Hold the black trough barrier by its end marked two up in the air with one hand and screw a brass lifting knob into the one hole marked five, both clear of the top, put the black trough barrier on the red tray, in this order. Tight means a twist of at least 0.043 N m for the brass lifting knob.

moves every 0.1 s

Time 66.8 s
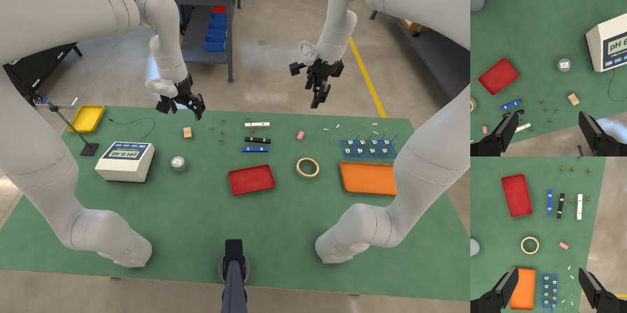C556 R562626391498600502497498600085e589532316 L459634378504600501408503539086e417532312

R500500500500500500460 L500500500500500500460
R499503501500500502460 L500503504502501499460
R496508503500501505460 L501507510504502497460
R493517506500501509460 L501513517507504495460
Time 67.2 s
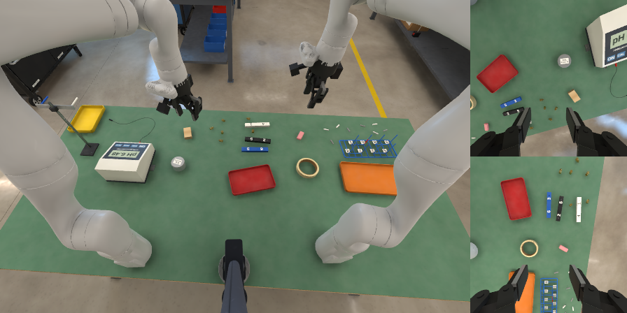C556 R561628392493600502498498600052e590532317 L459637381507600506409504542043e417532312

R491524508501501513474 L501518524510505493474
R490528509501502514500 L501522527511505492500
R489528509501502514500 L501523527512506492500
R490530508500502515500 L502524525512506492500
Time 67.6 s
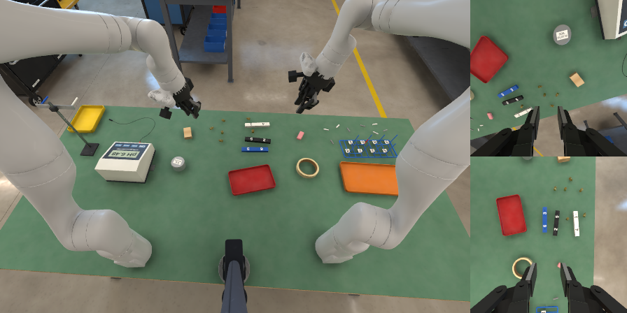C556 R556641395473596503501497600037e595535322 L460647392518596521414506550028e414533314

R491530508501502515500 L502524524512505492500
R490531507501502514500 L502526523511505492500
R490530507501502513500 L502526523511505492500
R491531507501502513500 L502527521511505492500
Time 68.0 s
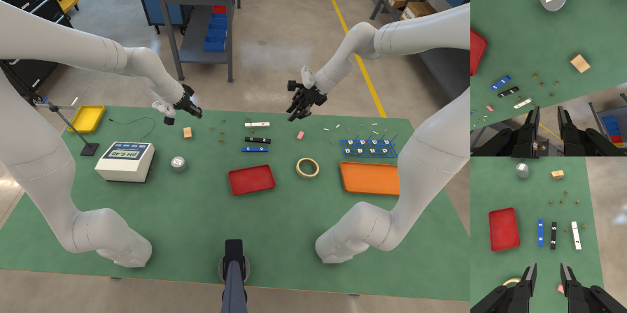C556 R552655399454589504504497600037e605540330 L461658403531589534419506558028e408536322

R491532506501502514500 L503527520511505492500
R491532505501502514500 L503528519511505492500
R491531506501502513500 L503527518511505492500
R490532505501502513500 L503528517511505492500
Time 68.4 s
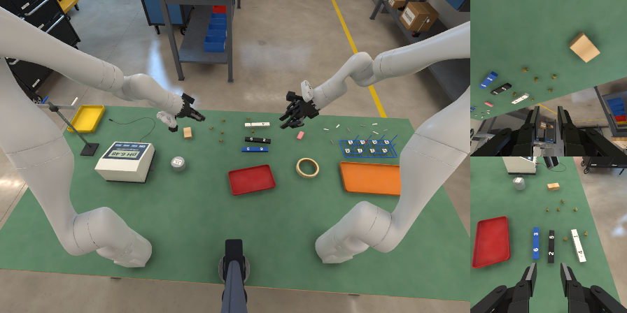C556 R547669401437578506507498600037e619551342 L462670411543579544425505565028e394546337

R490533505501502514500 L505530517511506492500
R489534504500502515500 L506532516511506491500
R489535504500503515500 L506532515512506491500
R488535504501503515500 L507533513513506491500
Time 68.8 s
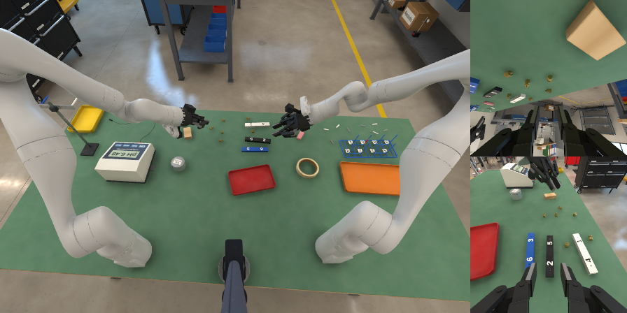C556 R542684403422562508510500599037e638574354 L465684418556564552432501573028e375569355

R490531503501502512500 L508530510510504492500
R493522502501501507500 L506523506505502495500
R496513501 L504513504
hold
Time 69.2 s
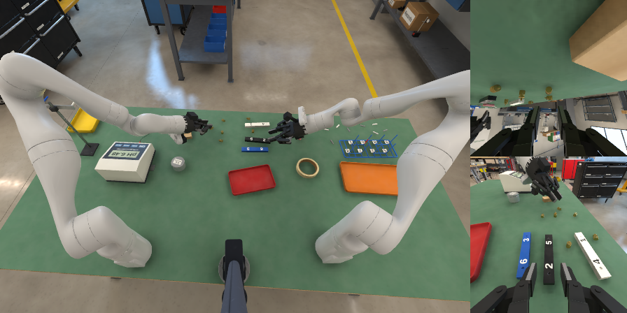C556 R540693404417555510511500599037e649594358 L467693421562557554434500575028e366589364

R499501500
hold
hold
R499504500 L501505501500501500500
R498508500 L502509502500503500500
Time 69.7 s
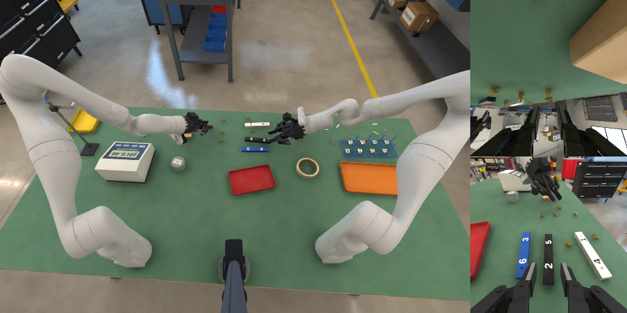C556 R539694404417555510512500599037e649595359 L467694421562557553435500576028e366590364

R496512500 L503512503500504500500
R496513501 L503511504
R497511501 L502511502500501500500
R498509501 L502509501500501500500
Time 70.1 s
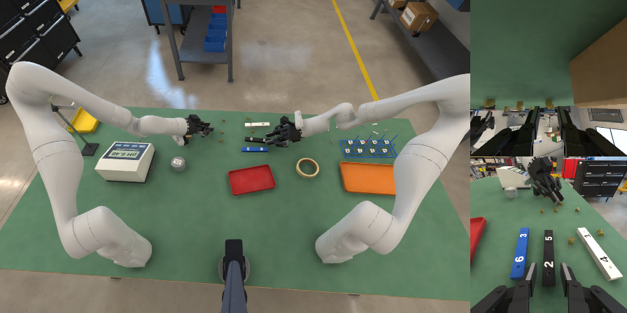C556 R538699404417555510511500599037e649600361 L468699422564557551437500578028e364596366

R498506500 L501507501
L501503501
R499501500 L501501500
hold
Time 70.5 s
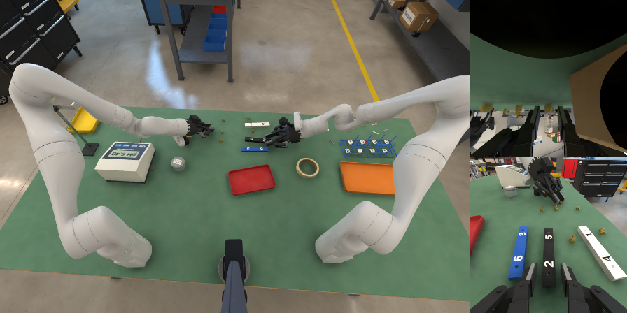C556 R537700404417555510511500599037e649601362 L469700422564557551438500578028e364598367

hold
R501500500500500500463 L500500500500500500472
hold
hold
hold
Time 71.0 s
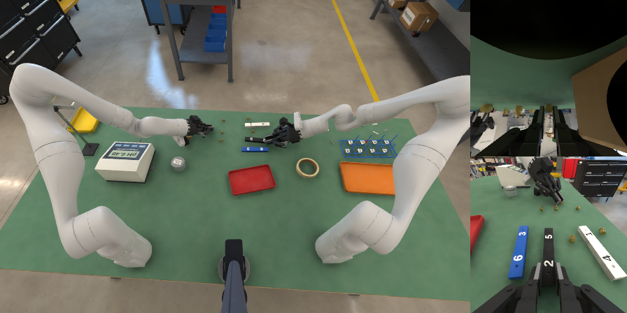C556 R537700404417555510511500599019e649602362 L469700422564557551438500578011e365598367

hold
hold
R500499500 L500499500
R500495500 L500495500
R499488500 L500489500
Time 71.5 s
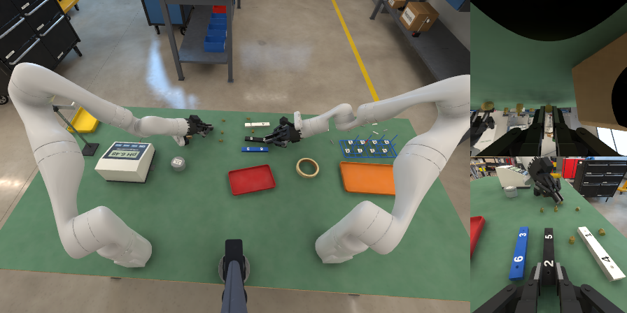C556 R537699404417555510511500599019e649601362 L469699422564557551438500578011e365597367

R500479500 L500480501
R500473500 L500473501
R500475500e491473493 L500474500
R500481500e492479495 L499481499
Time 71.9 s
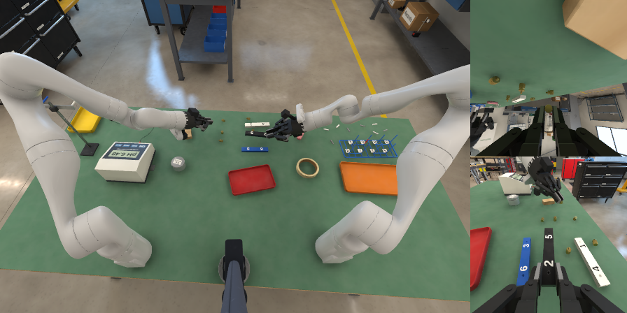C556 R537689404417556510512500599019e646590359 L469689422564557551437500578011e365588363

R500489500e498491497 L500489500
Re500499499
hold
hold
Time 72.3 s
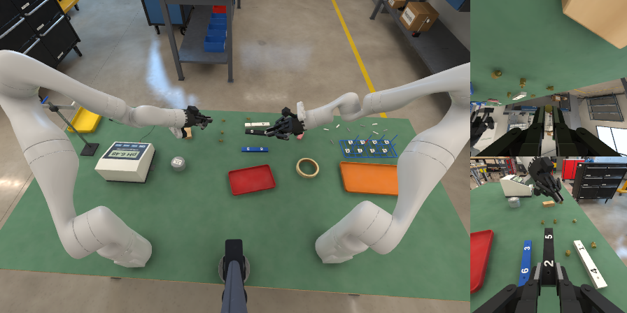C556 R537686404417555510511500599019e646588358 L469687422564557551438500578011e365586361

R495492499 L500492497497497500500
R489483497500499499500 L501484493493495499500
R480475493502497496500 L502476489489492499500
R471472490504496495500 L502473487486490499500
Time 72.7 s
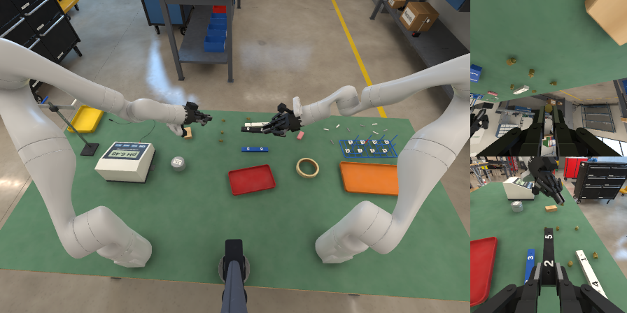C556 R531678402419558508508498600019e641581357 L469679419560562550430511571011e370575357

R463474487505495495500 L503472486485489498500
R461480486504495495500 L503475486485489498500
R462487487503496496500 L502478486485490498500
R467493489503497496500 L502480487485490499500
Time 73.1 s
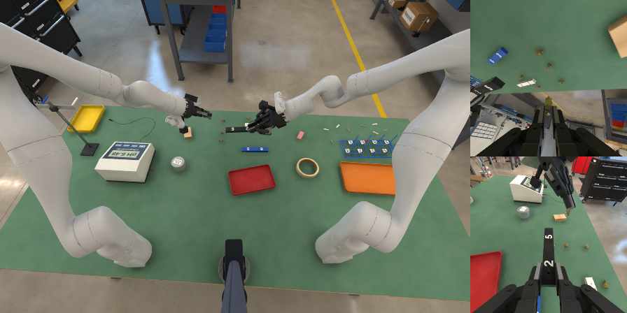C556 R514671396423563506501492600019e626569358 L470668413555571544420528554011e380557346

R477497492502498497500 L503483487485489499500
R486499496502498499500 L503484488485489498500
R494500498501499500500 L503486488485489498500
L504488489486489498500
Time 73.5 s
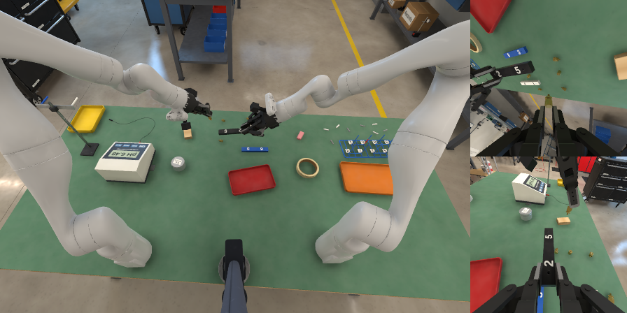C556 R509670394424565506499489599019e620566359 L472661407550579536414541531011e392546336

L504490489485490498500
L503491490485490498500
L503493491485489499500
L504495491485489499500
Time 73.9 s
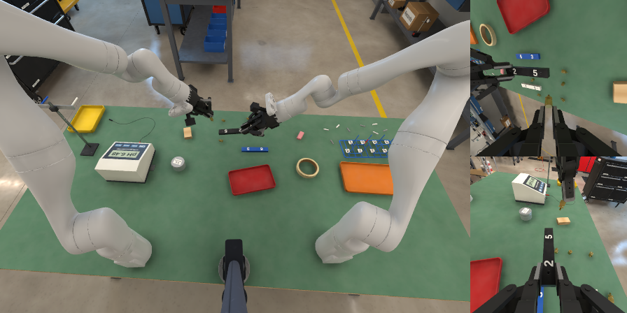C556 R509670394424565506499489599019e620566359 L474658402548584525413548506011e401541331

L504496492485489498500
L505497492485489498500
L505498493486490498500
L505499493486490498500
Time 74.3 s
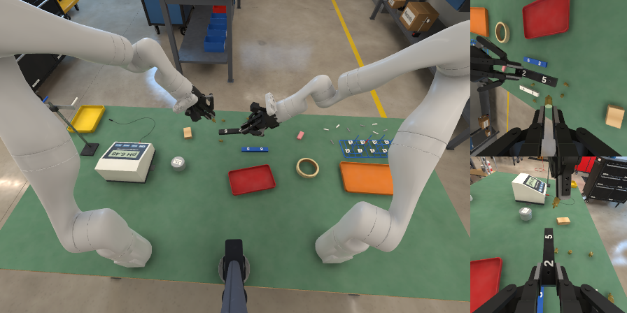C556 R509670394424565506499489599019e620566359 L476656399548587514416550480011e407540332

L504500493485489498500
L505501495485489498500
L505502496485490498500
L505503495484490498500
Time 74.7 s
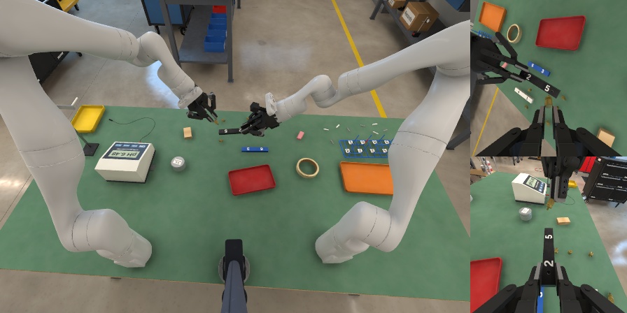C556 R509670394424565506499489599019e620566359 L478657396549587502423545455011e409543336

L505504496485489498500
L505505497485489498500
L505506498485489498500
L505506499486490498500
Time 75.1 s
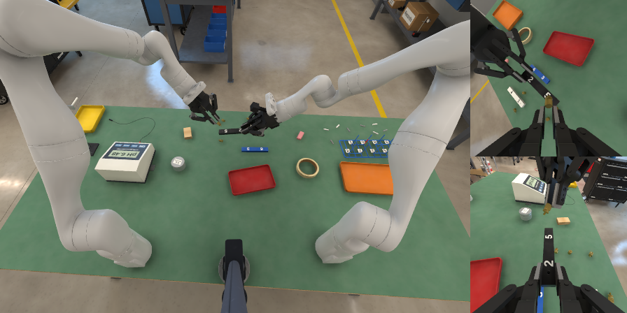C556 R509670394424565506499489599019e620566359 L480659395553585491434534433011e411546342

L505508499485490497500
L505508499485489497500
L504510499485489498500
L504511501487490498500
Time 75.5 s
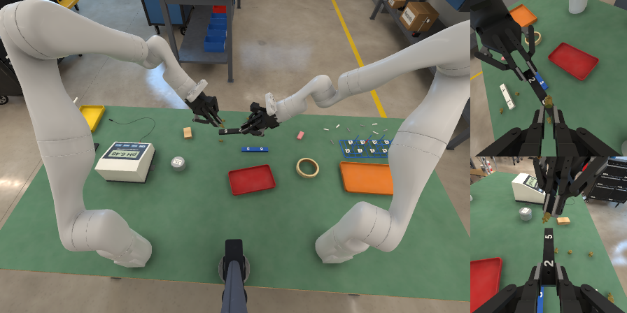C556 R509670394424565506499489599019e620566359 L482663395558579481447519417011e411552350

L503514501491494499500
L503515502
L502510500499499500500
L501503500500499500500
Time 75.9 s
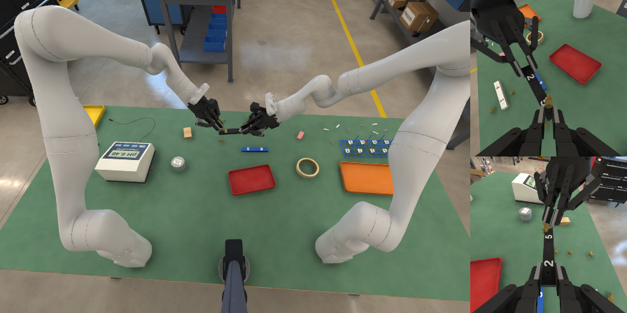C556 R509670394424565506499489599019e620566359 L483668395559578479450514414011e412557355

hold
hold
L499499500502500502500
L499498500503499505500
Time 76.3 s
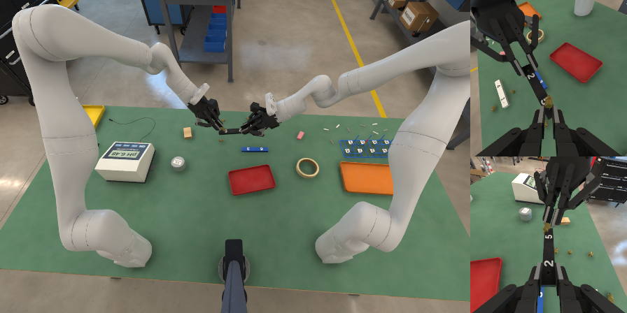C556 R509670394424565506499489599019e620566359 L483668396558579481451515414011e412556354

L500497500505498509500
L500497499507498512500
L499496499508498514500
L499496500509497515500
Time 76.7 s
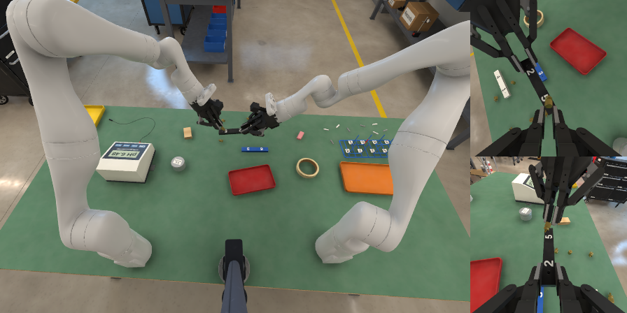C556 R509670394424564506499489599019e620566359 L482666396543590491451515414011e421549346

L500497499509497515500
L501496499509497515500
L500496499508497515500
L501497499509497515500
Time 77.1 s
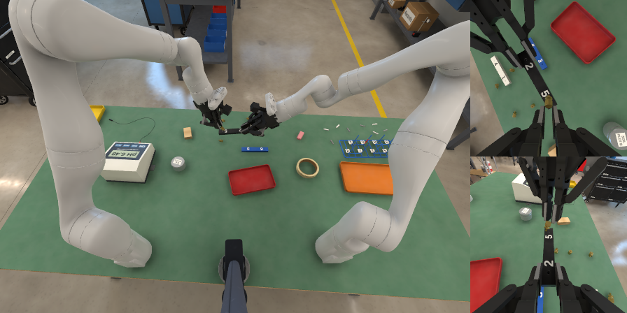C556 R509670394424564506499489599019e620566359 L483665395523597505452515414011e433543335

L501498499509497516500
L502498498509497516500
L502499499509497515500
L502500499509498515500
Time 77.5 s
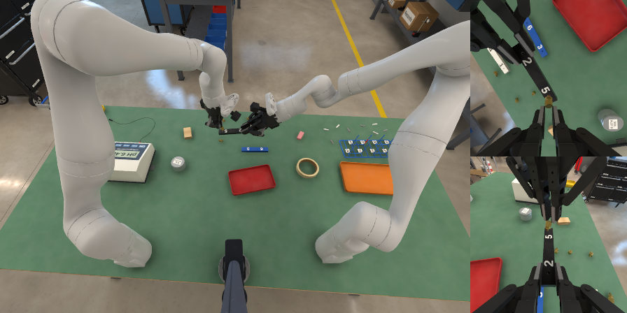C556 R509670394424564506499489599019e620566359 L483664395503599516452516413011e447542326

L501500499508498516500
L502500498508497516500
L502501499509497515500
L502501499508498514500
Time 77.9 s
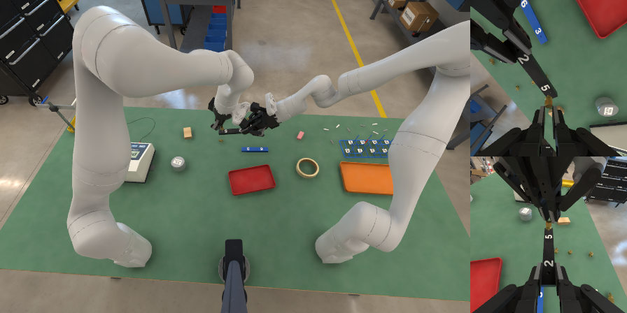C556 R509670394424564506499489599019e620566359 L484664394478593529452516414011e461545319

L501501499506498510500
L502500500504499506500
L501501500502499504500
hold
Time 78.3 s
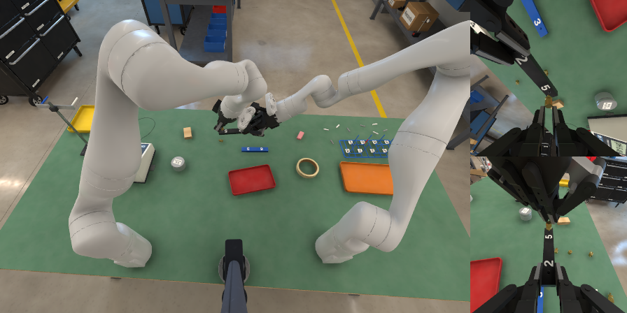C556 R509670394424565506499489599019e620566359 L485664394470589533453516413011e469548316

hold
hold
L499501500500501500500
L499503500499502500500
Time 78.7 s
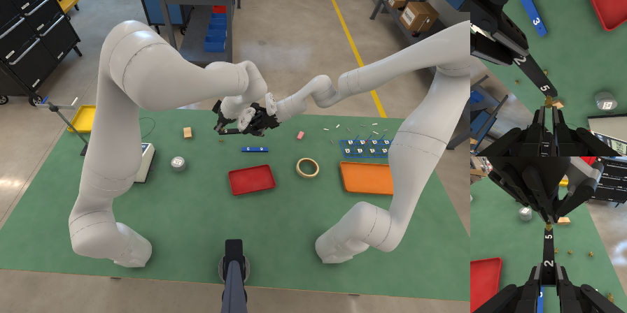C556 R509670394424565506499489599019e620566359 L484664394469589533452516414011e469548316

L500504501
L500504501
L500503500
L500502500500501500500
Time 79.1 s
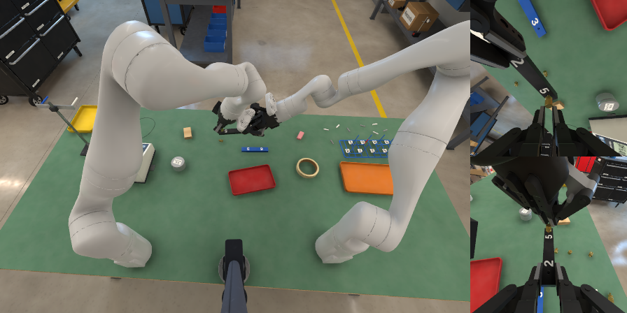C556 R509670394424565506499489599019e620566359 L484666394470589533451515414011e469549317

L501501500501508501500
L501501500502515502500
L501501500502517502500
L500500500502517502500
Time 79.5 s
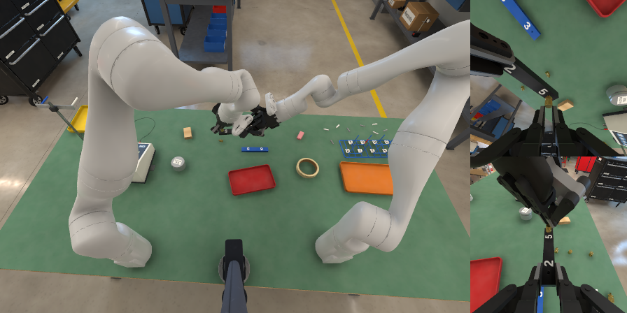C556 R509670394424565506499490599019e620566359 L485666394476588541433516427011e467546314

L500500500502518502500
L501500500502518502500
L501500500502517502500
L501500501502518502500
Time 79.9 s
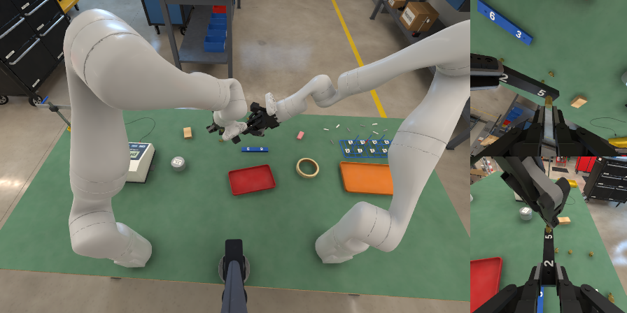C556 R509670394424565506499490599019e620566359 L485666395486586550415516449011e463543311

L500500500502518502500
L500500500502517502500
L501500500502517502500
L501500500502516502500
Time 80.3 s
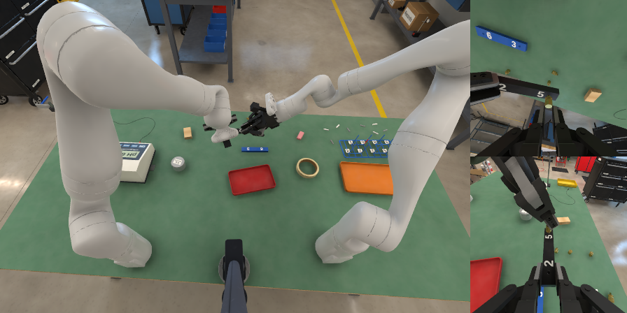C556 R509670394424565506499490599019e620566359 L485666395497584555405515471011e458540309

L500498500501510501500
L500497499
hold
hold
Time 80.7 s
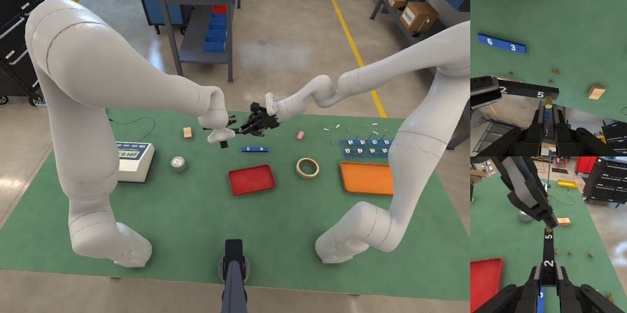C556 R509670394424564506499489599019e621567359 L485666394500583555403514480011e456539308

hold
R500501501
L500499500500500500513
hold
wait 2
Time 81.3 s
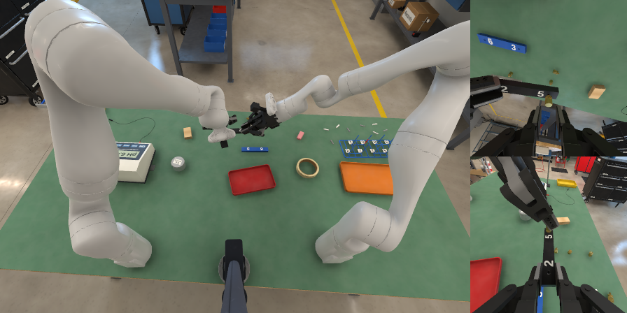C556 R509670395424564506499489599019e620567359 L485665395500583555403514480023e456539308

L499501500499499499500
L500502500495496497500
L500502500491493496500
L500502500488492495500
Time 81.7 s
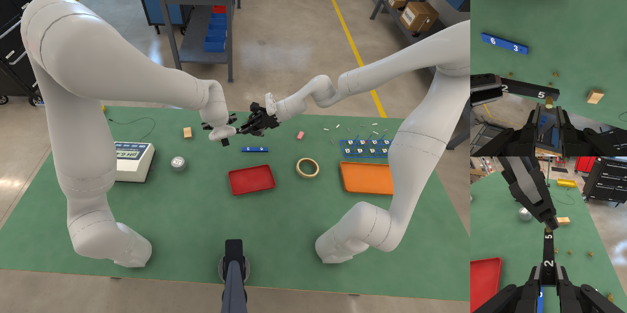C556 R509670394424565506499489599019e620566359 L485666394500587550405516473024e452539313

L501504500487492494500
L501504499486491493500
L500504499486491493500
L500503500486491493500
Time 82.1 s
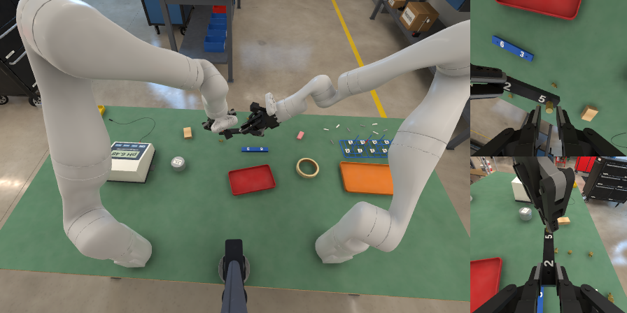C556 R509670394424565506499489599019e620566359 L485667394503594534410518459024e444540323

L500504499486491494500
L500504499486491494500
L500504500486490493500
L500503500490482494500e499506512
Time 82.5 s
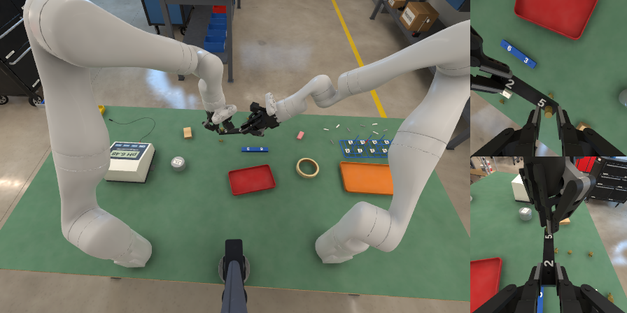C556 R509670394424565506499489599019e620566359 L486669394510599514420516442024e439543333

L500502500493471495500e518502494
L501501499495465495500e529500484
L499500501496463496500e531501482
L501499500496463496500e533503482
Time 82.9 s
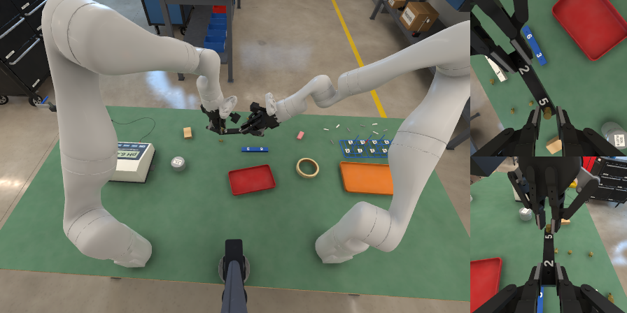C556 R509670394424564506499489599019e620567359 L486669394512599511460515409024e449544328

L500500500495464497500e535506483
L499501500495464497500e536509484
L500500500496464496500e537511483
L500500500496464496500e538515483
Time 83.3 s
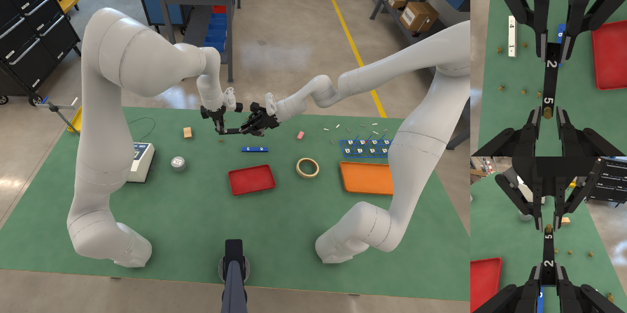C556 R509670394424564506499489599019e620567359 L486669394512599510516508402024e465547320

L500501500496464497500e540519485
L499501500496464497500e541524487
L499501500495463496500e543529488
L499501500495463496500e543535491
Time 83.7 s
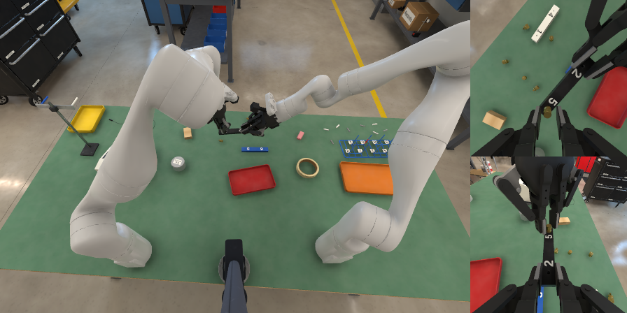C556 R509670394424564506499489599019e620567359 L486669394512599511568500426024e483557314

L500502500496465497500e540538493
L499502501496467497500e536540497
L499502501496470496500e531539501
L499501500497482498500e517525502
